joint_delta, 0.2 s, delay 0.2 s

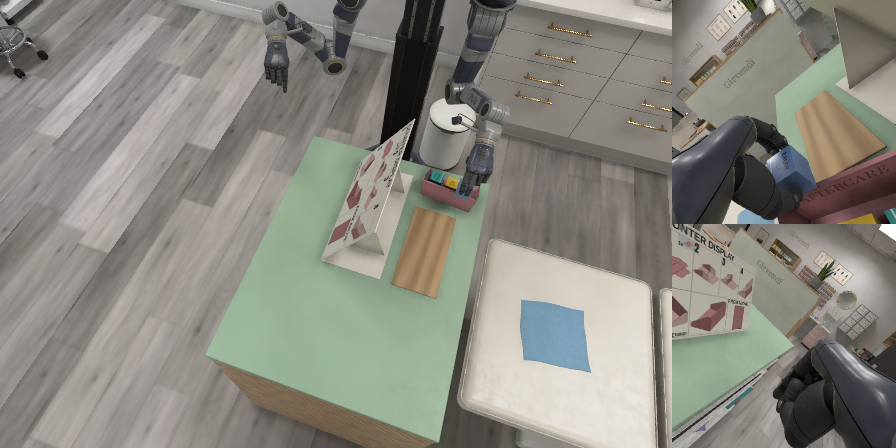R joints 93 17 -32 120 73 -99 -45, 364 -356 217, 39 16 -91, 84 35 42, 0, tips 21 44 81, 18 48 125, 6 43 74, -10 41 66, -23 39 60. L joints 5 2 19 114 23 -63 -25, 487 295 119, 34 0 -94, -94 0 -34, 39, tips 15 -19 124, 23 -73 125, 6 -73 125, -10 -43 56, -22 -41 51. Torso joints 647. Base. Camera 1375 147 1209, -49 -15 -86, -32 95 2

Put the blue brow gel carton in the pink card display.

R499500499499498502500500t501501500i500501500m500500500r500500500l500500500 L574452572531683407316485t501483496i499508499m500509498r500500500l500500500 B500500500
